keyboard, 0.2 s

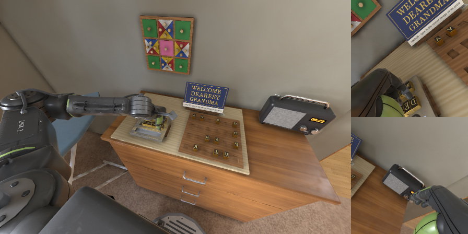R 446 182 177, 0 100 0, 40 0 92, 96, tips 15 -12 123, 21 106 124, 4 106 125, -13 107 122, -28 104 102. L -68 456 402, -1 100 1, -27 0 -96, 17, tips 15 -24 124, 15 -70 125, 6 -43 74, -10 -41 65, -21 -39 60. Base. Head 24 45. Camera 534, 0 71 71, 100 0 0

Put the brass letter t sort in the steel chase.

L> d42 s22 ring 0 1 0
